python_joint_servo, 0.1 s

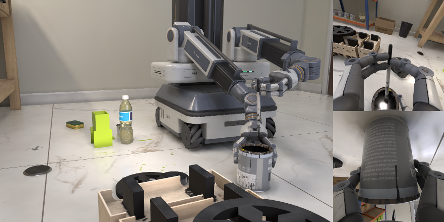R joints -12 59 105 -60 -35 -5, 648 -161 87, 65 -36 -67, 49 87 0, 101, tips 0 -61 146, 12 57 147, -12 56 147. L joints -12 78 203 81 -66 1, 687 -193 335, 16 -96 -23, -97 -20 14, 1, tips 0 11 130, 12 -7 131, -12 -8 131. Torso joints 12. Camera 1467 -764 454, -93 32 -20, 33 94 0
right.servo_j([-0.218, 1.031, 0.105, -1.040, -0.610, -0.085])
right.gripper.move(0.101)
right.move_thumb(0.000, -0.061, 0.146)
right.move_index(0.012, 0.057, 0.147)
right.move_middle(-0.012, 0.056, 0.147)
left.servo_j([-0.213, 1.363, 0.203, 1.406, -1.156, 0.014])
left.gripper.move(0.001)
left.move_thumb(0.000, 0.011, 0.130)
left.move_index(0.012, -0.007, 0.131)
left.move_middle(-0.012, -0.008, 0.131)
torso.move(0.012)

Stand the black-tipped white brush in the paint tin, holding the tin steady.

right.servo_j([-0.219, 1.032, 0.104, -1.041, -0.611, -0.084])
right.gripper.move(0.086)
right.move_thumb(0.000, -0.028, 0.146)
right.move_index(0.012, 0.034, 0.147)
right.move_middle(-0.012, 0.034, 0.147)
left.servo_j([-0.213, 1.363, 0.204, 1.405, -1.157, 0.016])
left.gripper.move(0.000)
left.move_thumb(0.000, 0.005, 0.126)
left.move_index(0.012, -0.002, 0.128)
left.move_middle(-0.012, -0.002, 0.128)
